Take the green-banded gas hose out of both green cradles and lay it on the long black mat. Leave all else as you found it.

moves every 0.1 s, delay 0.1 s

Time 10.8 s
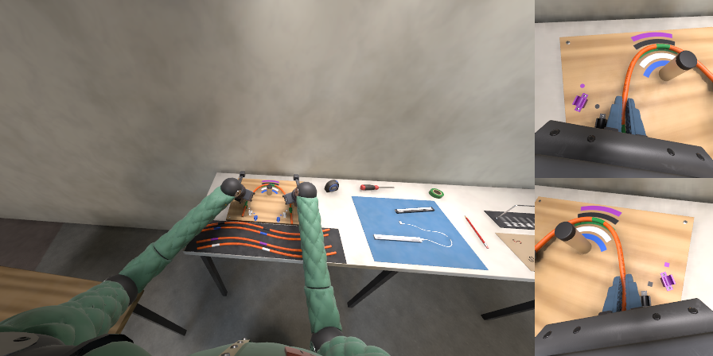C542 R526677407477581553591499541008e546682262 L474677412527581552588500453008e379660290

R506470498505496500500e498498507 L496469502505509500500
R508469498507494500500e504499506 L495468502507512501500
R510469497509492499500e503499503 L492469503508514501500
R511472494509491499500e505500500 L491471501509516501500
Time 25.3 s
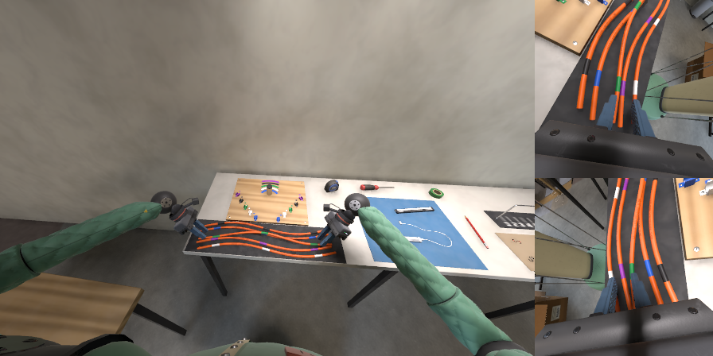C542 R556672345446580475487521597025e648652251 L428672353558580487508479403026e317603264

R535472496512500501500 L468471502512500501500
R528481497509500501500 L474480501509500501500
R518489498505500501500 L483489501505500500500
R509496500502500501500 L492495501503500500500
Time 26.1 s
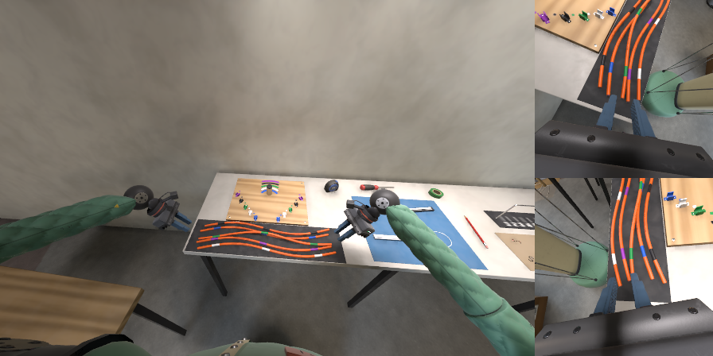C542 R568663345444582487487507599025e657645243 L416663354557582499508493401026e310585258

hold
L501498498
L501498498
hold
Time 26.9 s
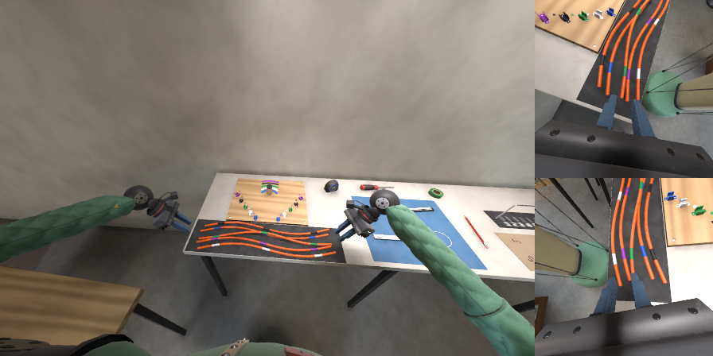C542 R568663345444582487487507599025e657645243 L416663354557582499508493401026e310585259

hold
hold
hold
hold
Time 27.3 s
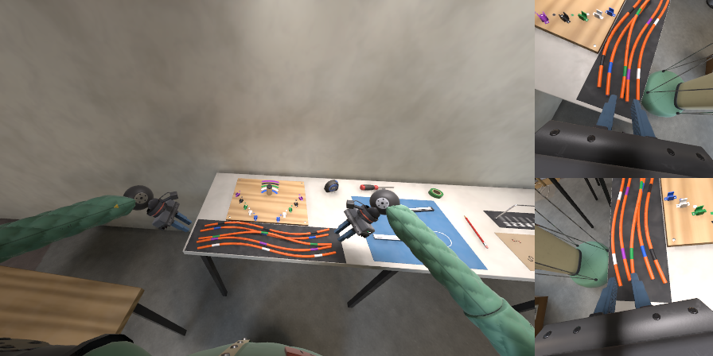C542 R568663345444582487487507599025e657645243 L416663354557582499508493401026e310585259

done
